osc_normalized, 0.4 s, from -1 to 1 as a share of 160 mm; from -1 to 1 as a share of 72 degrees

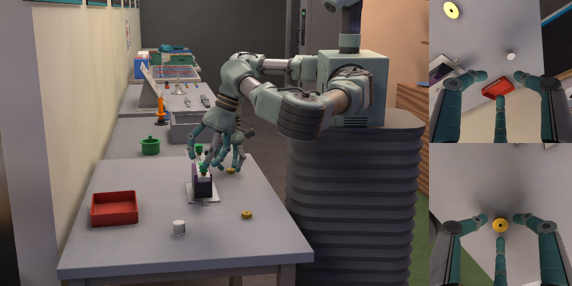R 402 -106 27, 2 6 -100, 71 -70 -3, 51, tips 0 -34 147, 29 16 147, -29 17 147. L 448 335 189, 36 11 -93, -21 98 4, 54, tips 0 35 147, 30 -17 146, -30 -17 146. Base. Camera 311 1575 579, 9 -96 -27, -100 -9 -1

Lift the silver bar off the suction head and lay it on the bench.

[0.032, 0.035, 0.485, 0.001, 0.007, -0.070, 0.25, 0.000, 0.000, 0.000, 0.000, 0.000, 0.000, 0.000, 0.000, 0.000, 0.062, -0.493, -0.084, -0.053, 0.173, 0.001, 0.24, 0.000, 0.000, 0.000, 0.000, 0.000, 0.000, 0.000, 0.000, 0.000, 0.000, 0.000, 0.000]
